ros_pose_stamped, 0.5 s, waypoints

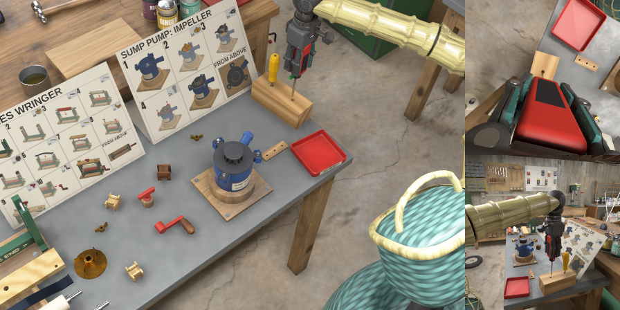R 814 -323 223, -1 0 -100, -25 97 1, 42. Base. Camera -73 480 1371, 49 -33 -80, -52 -85 3
pose: {position: {x: 0.8137, y: -0.3228, z: 0.2227}, orientation: {x: 0.128, y: -0.992, z: -0.003, w: 0.003}}
gripper: {position: 0.0417}
base: {forward: 0.0000, left: 0.0000, turn_left: 0.000}

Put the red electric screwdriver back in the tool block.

pose: {position: {x: 0.8095, y: -0.3233, z: 0.2147}, orientation: {x: 0.128, y: -0.992, z: -0.002, w: 0.003}}
gripper: {position: 0.0316}
base: {forward: 0.0001, left: 0.0000, turn_left: 0.001}
